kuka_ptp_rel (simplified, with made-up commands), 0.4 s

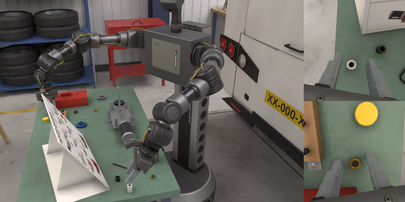R joints 97 26 -129 47 -58 35 -130, 690 -369 862, 6 16 -98, 94 -34 0, 39. L joints 98 37 -123 50 -37 33 -99, 755 411 915, 41 -34 -85, -64 -77 0, 39. Torso joints 691. Base. Camera 1262 1070 1633, -62 -65 -45, -72 69 -1

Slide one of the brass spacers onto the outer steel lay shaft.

R: PTP_REL {A1 -0.60, A2 -0.20, A3 -0.17, A4 -0.60, A5 0.45, A6 0.16, A7 -0.07}
L: PTP_REL {A1 -0.01, A2 -0.06, A3 -0.02, A4 -0.08, A5 0.00, A6 0.04, A7 0.01}
